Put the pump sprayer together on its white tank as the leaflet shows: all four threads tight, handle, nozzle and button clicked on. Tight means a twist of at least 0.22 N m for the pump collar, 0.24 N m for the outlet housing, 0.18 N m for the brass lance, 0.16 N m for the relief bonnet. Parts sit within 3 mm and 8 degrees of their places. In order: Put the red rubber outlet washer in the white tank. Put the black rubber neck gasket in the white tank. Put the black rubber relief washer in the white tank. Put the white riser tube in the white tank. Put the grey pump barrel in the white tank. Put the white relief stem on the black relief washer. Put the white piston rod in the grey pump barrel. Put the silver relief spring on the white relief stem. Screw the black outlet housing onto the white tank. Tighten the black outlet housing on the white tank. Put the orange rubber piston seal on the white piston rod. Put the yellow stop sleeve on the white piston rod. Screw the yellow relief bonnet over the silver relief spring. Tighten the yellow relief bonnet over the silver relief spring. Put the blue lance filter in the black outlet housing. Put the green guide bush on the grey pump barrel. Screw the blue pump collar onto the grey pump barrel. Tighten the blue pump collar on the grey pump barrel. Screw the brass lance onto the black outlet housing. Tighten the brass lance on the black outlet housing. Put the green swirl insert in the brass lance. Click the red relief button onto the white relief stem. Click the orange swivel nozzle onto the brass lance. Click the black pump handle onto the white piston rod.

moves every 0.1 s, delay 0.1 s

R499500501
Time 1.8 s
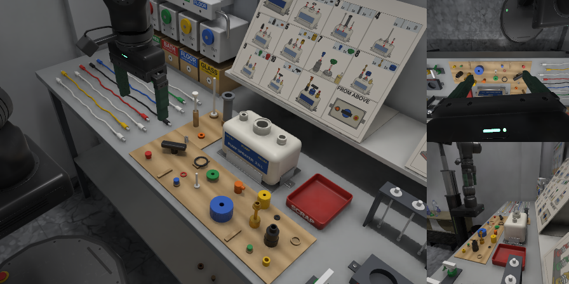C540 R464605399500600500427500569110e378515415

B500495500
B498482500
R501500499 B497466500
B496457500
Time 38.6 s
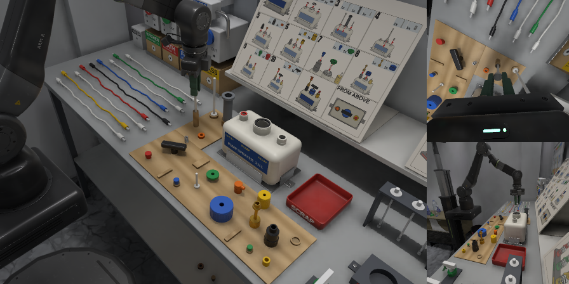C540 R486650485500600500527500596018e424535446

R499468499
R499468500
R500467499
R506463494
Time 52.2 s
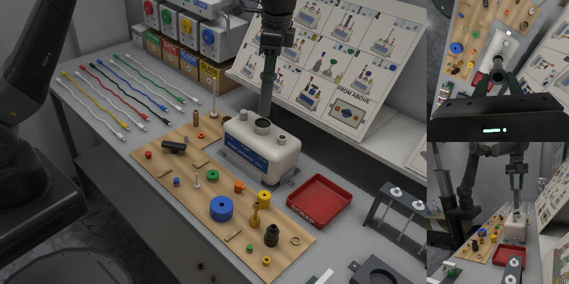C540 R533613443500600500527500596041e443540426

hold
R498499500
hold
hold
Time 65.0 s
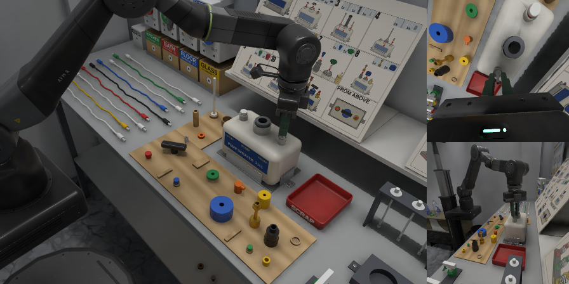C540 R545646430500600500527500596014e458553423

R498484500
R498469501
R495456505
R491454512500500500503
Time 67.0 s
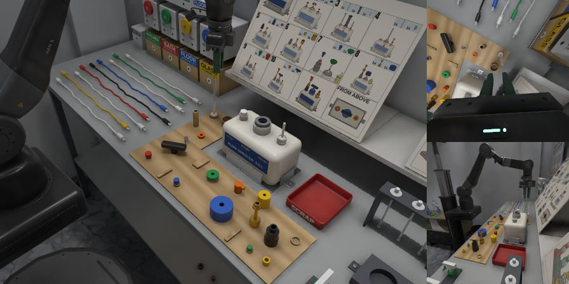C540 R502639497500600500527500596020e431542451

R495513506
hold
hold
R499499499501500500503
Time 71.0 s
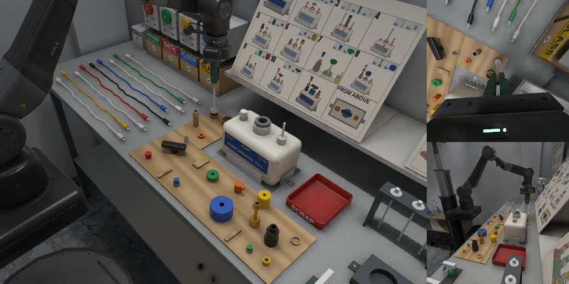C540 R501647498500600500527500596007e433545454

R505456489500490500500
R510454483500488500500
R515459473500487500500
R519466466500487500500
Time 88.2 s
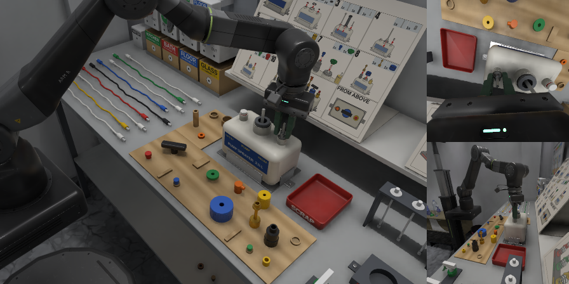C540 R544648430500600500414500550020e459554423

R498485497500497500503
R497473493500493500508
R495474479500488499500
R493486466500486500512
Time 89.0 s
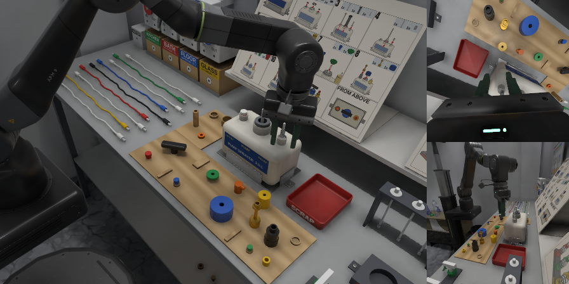C540 R540642407500600501402500522036e455547411

R490511451500487500500
R490511451499487500504
R490514452499487499500
R490519455500487499500
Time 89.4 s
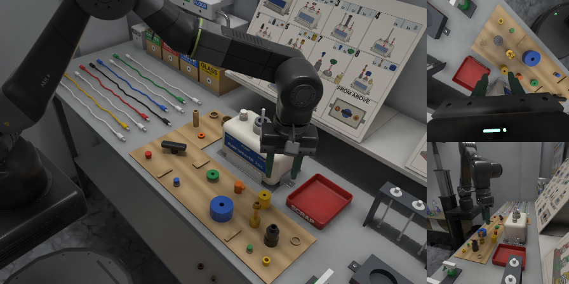C540 R537647388500600500400500505045e455546404

R492527463500490500500
R494535472500493500500
R496535484
R497527493499499500503
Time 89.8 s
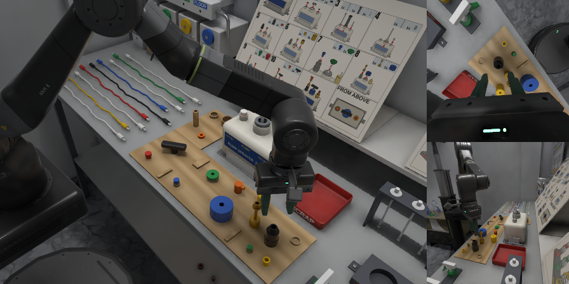C540 R534660374500600501400500492045e458550396

R498514499
R498505500
hold
R499499500
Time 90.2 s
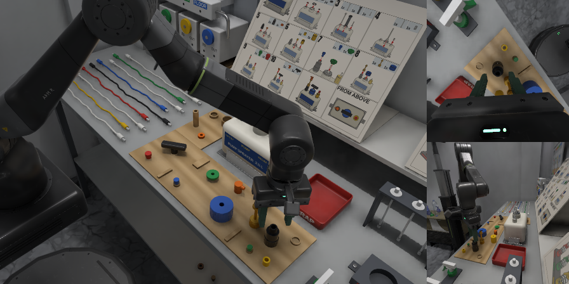C540 R534666373500600500400500491048e461553395

hold
hold
hold
R499511500
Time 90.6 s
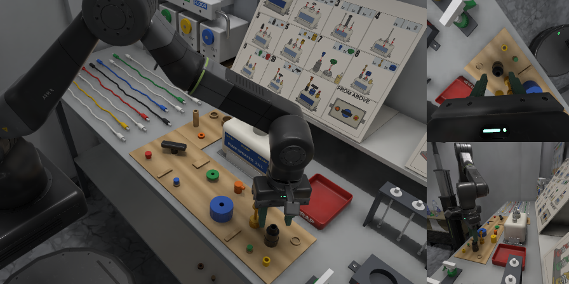C540 R534666373500600500400500491048e461553395

R499523500
R499531500
R498529500
R498522500
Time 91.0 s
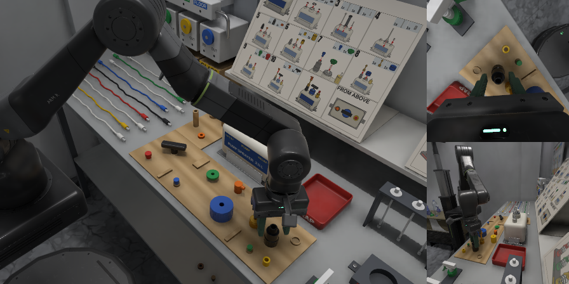C540 R534676373499600500400499491048e465557394

R499514500
R499506500
hold
hold
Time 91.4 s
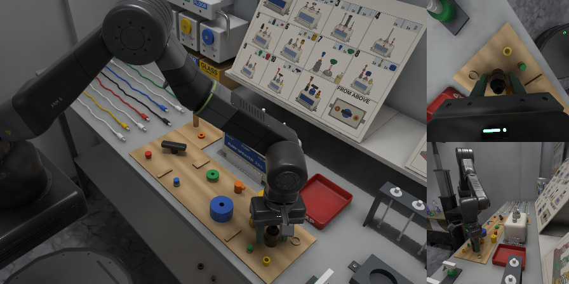C540 R534681373500600500400500491048e467561394

R499499500500500499493
hold
hold
hold
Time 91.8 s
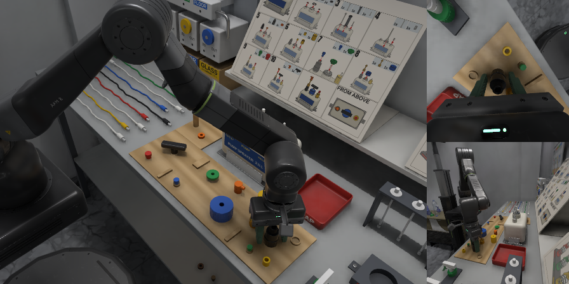C540 R534681373500600500400500491046e467561394

hold
R499499500500500500493
hold
R499499500500500500493
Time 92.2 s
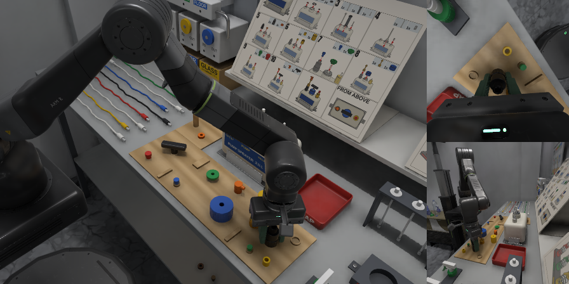C540 R534681373500600500400500491034e467561394

hold
hold
hold
R498499500500500500493
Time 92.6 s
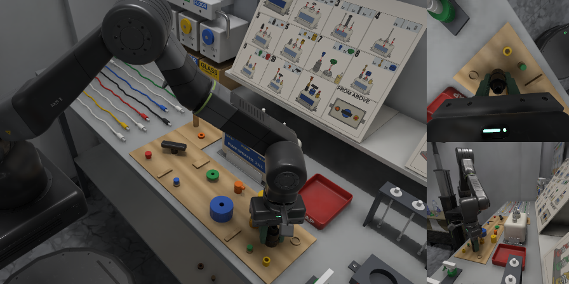C540 R534681373500600500400500491032e467561394

R498499500500500500504
hold
hold
hold
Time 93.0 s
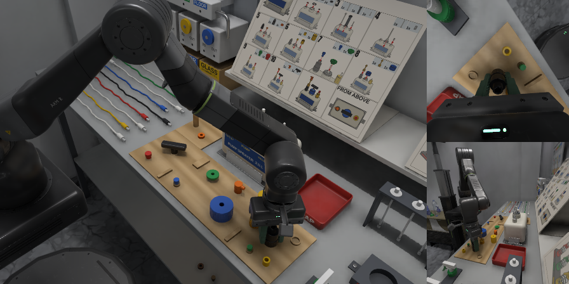C540 R534681373500600500400500491032e467561394

hold
hold
R499484501500495500500
R499468503500489500500
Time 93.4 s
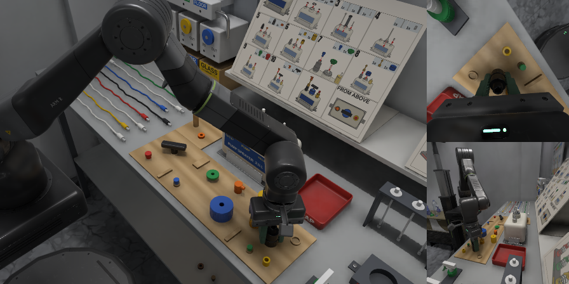C540 R534681373500600500400500491032e467561394

R498454508500483500500
R496450515501478500500
R495451523501475500500
R494457531500475500500
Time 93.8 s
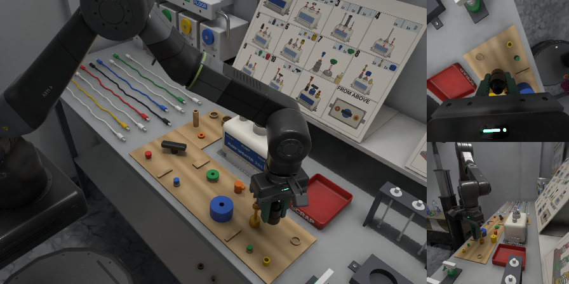C540 R533662378500600500407500464032e460552396

R493465540500475500500
R492471545500476500500
R492479549500478500500
R491484551500479500500
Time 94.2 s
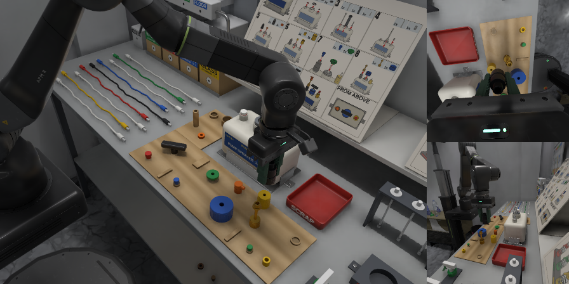C540 R531648395500600500426500433032e452543404

R491488552500479500500
R491488552501480500500
R490489553501480500500
R490488553501480500500
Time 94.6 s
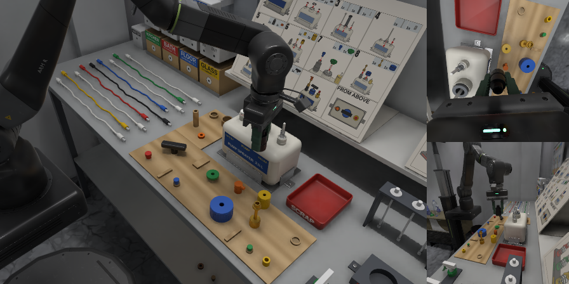C540 R527643417500600500449500414032e446539415

R490489553500480500500
R491489552500480500500
R491489552500480500500
R491490551501480500500
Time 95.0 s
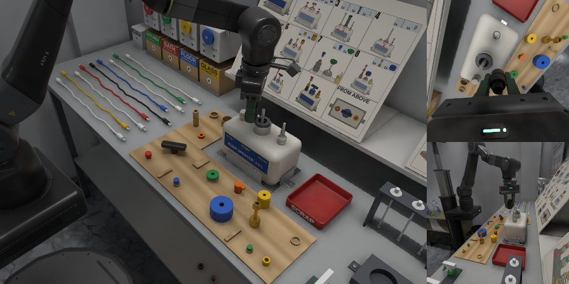C540 R524638440500600500477500403032e442538424

R492497542501482500500
R494503529500485500500
R497504515500492500500
hold
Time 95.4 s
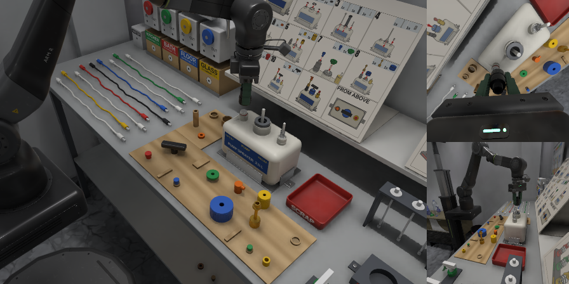C540 R521638456500600500502500400032e440540432

R499499500501500500500
hold
R499499499
hold
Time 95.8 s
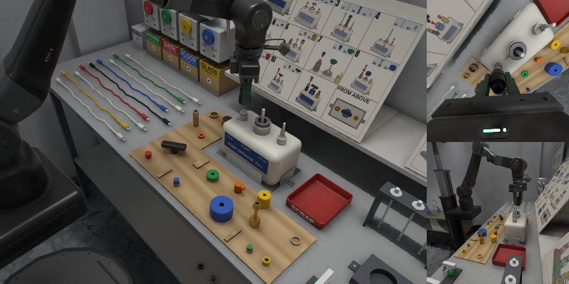C540 R521638456500600501502501400032e441540433

hold
hold
R499509500
R500519500
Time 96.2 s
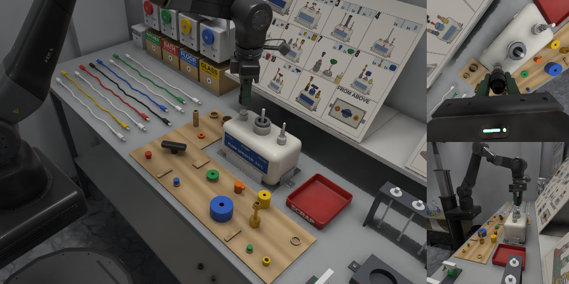C540 R521640456500600501502501400032e441540433

R500522499
R499518499
R498512500
R498507500
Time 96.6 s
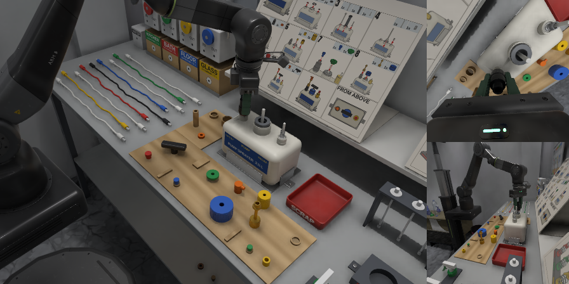C540 R522647456500600500502500400032e443543434

R499505500
R499505500
R499504500
R499501499
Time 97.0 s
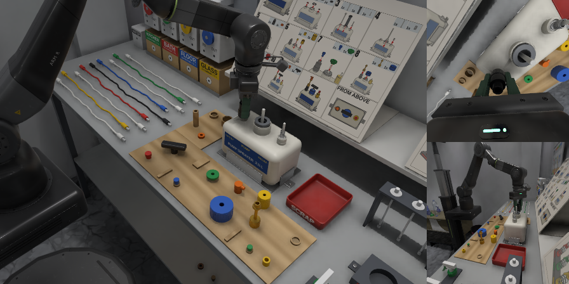C540 R521650456500600500502500400032e445544435

hold
hold
R499501499500522500500
R499501499499544500500
